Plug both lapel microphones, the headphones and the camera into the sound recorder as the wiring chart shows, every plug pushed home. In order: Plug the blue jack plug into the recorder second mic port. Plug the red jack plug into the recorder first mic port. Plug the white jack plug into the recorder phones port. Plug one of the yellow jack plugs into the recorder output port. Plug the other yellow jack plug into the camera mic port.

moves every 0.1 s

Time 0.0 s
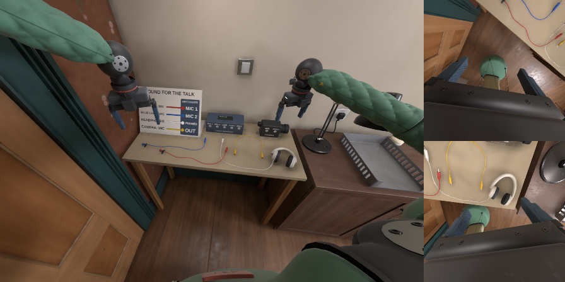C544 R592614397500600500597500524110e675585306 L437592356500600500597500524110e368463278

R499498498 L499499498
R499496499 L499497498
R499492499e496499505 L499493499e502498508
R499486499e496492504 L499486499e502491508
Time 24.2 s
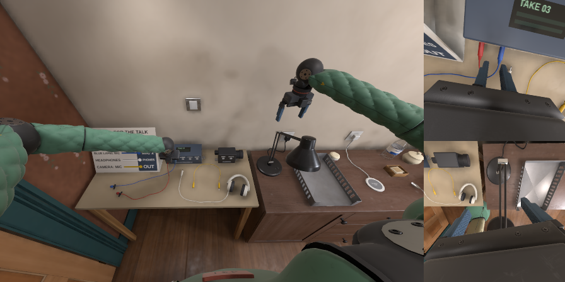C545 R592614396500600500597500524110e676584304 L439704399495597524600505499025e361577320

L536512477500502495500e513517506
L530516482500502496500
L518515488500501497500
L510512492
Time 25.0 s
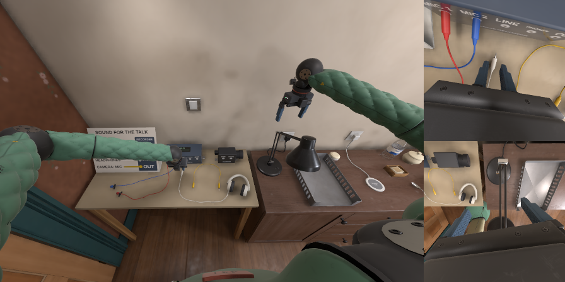C545 R592614396500600500597500524110e676584304 L451712392501597524600500497025e364585321

L500500499
L500505499500501500500
L500511498500502500500
L499518498500502500500
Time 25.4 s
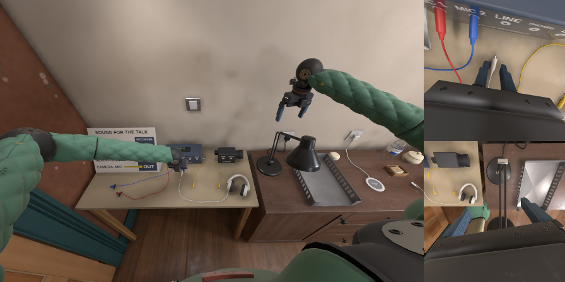C545 R592614397500600500597500524110e675584305 L451716392501597524600500495025e365586321

L500520499500502500500e513516504
L500517499e512513504
L500512498e511511504
L499505498
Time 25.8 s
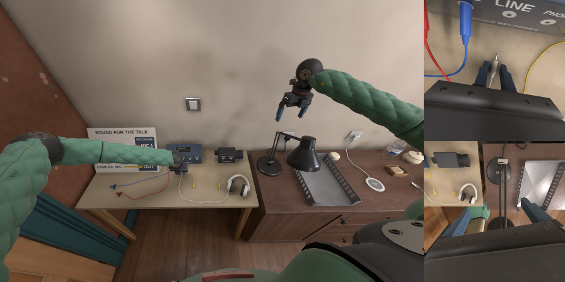C545 R592615396500600500597500524110e675584304 L451723392501597524600500494025e367591321

hold
L499499499501500500475
hold
hold
hold
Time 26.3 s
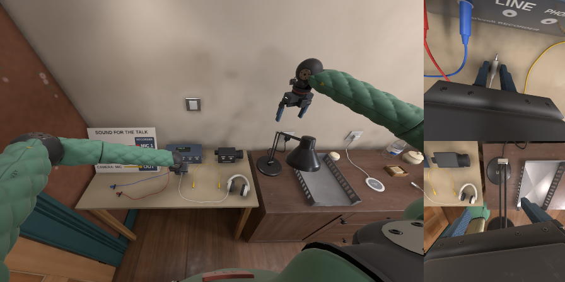C545 R592614397500600500597500524110e675584305 L451723392501597524600500494025e367591321

hold
hold
hold
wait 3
L500490499
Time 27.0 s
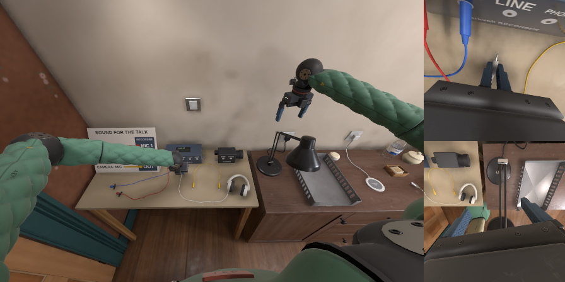C545 R592614397500600500597500524110e675584304 L451723392501597524600500494011e367591321

L502482500500499500500
L513475506500497500500
L525475510500496500500e521494515
L530479515500495500500e527495518
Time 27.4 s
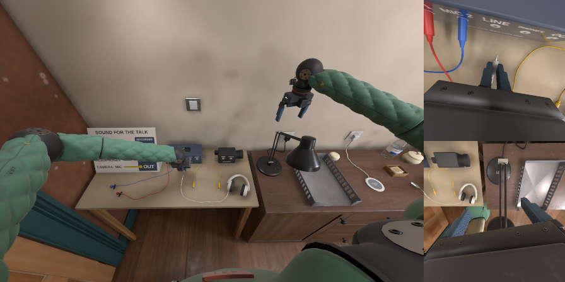C544 R592614397500600500597500524110e676584305 L456714395501597525600500497011e370588324

L526485517500496500500e528500517
L516491517500497500500e523504512
L506495515e517505508
L500498508e510505504
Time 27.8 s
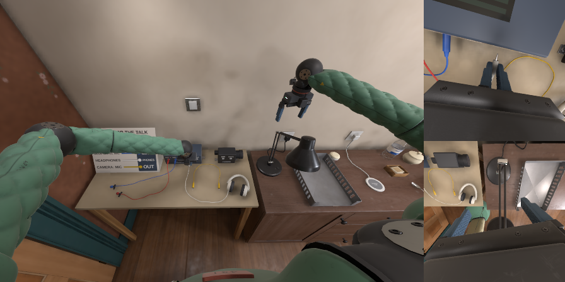C545 R591615396500600500597500524110e675584304 L463711402499597524600500502011e376587328

Le508506503
L499498498
hold
hold
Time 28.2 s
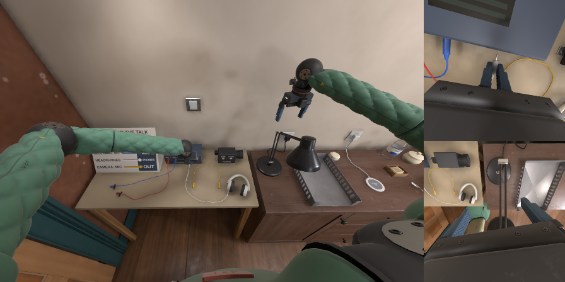C545 R592614396500600500597500524110e676584304 L463711403499597524600500502011e377587328

hold
L500499501
L499498504
L499498505
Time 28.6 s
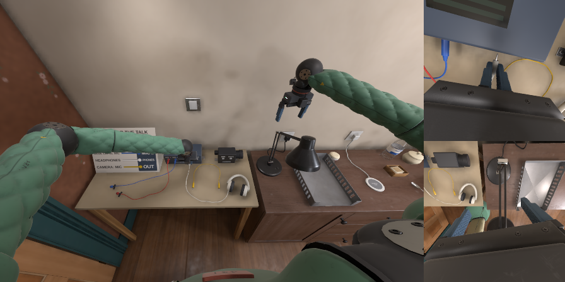C545 R592615396500600500597500524110e675584304 L463711403499597524600500502011e377587328

L499498505
L499498506
L499498509
L500499510
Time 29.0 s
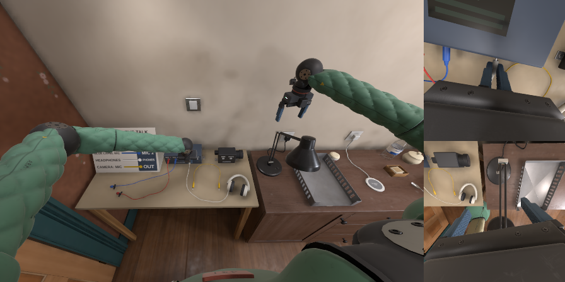C544 R592614397500600500597500524110e675584305 L463711407499597524600500502011e379588329

L500498510
hold
hold
hold
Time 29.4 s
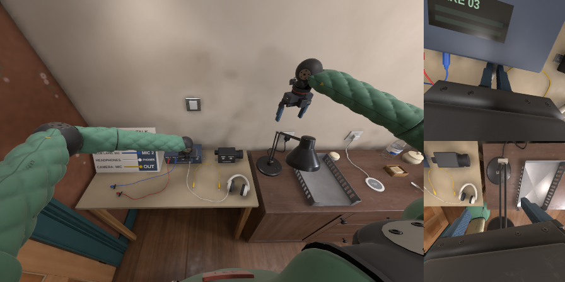C544 R592615397500600500597500524110e675584305 L463711409499597523600501502011e380588330

hold
L500499501e507502503
L500499499502500499514
hold
